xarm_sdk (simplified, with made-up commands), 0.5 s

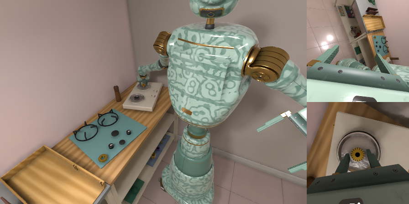R -189 -724 75, -19 -29 -94, -85 53 0, 50. L 260 368 463, 53 -52 -67, -31 -85 41, 110. Base. Camera 686 335 842, -56 -59 -58, -70 71 -6
right.set_servo_cartesian([-189.3, -723.7, 75.2, 179.8, -20.4, -122.2])
right.set_gripper_position(388)
left.set_servo_cartesian([260.1, 368.5, 463.4, 148.4, -37.8, 0.5])
left.set_gripper_position(850)
base.move(0.0, 0.0, 0.0)

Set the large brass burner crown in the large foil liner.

right.set_servo_cartesian([-151.2, -693.7, 113.3, 180.1, -21.0, -117.9])
left.set_servo_cartesian([260.2, 368.6, 463.4, 148.4, -37.8, 0.5])
